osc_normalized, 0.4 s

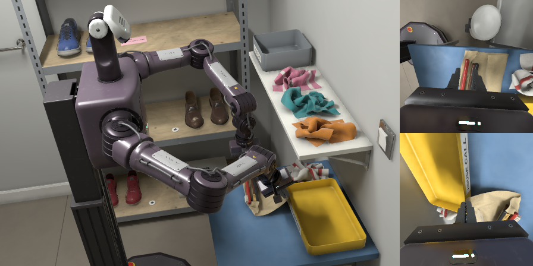R 576 -134 81, 42 28 -86, -90 0 -44, 2. L 476 60 64, 0 0 -100, 100 -4 0, 28. Base. Camera 240 -1318 1207, 4 82 -57, 99 -12 -9

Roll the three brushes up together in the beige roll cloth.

[0.000, 0.000, 0.000, 0.000, 0.000, 0.000, 1.00, 0.001, 0.023, -0.043, 0.001, 0.002, -0.028, 0.56, 0.000, 0.000, 0.000]
